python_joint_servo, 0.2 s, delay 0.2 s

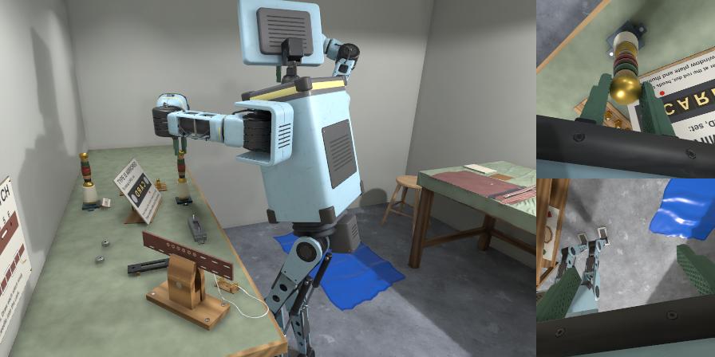R joints 20 131 20 96 135 -105 18, 326 -427 542, 0 0 -100, 0 -100 0, 110. L joints 106 13 -86 68 -92 93 -122, 565 62 237, 1 -1 -100, -4 100 -1, 33. Torso joints 483. Base. Camera -532 1085 625, 50 -80 -33, -84 -54 2
right.servo_j([0.353, 2.280, 0.350, 1.678, 2.354, -1.833, 0.319])
right.gripper.move(0.110)
left.servo_j([1.846, 0.226, -1.501, 1.187, -1.598, 1.627, -2.137])
left.gripper.move(0.033)
torso.move(0.483)
base.move(0.000, 0.000, 0.000)

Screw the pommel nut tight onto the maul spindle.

left.servo_j([1.848, 0.223, -1.505, 1.183, -1.595, 1.628, -2.776])
left.gripper.move(0.020)
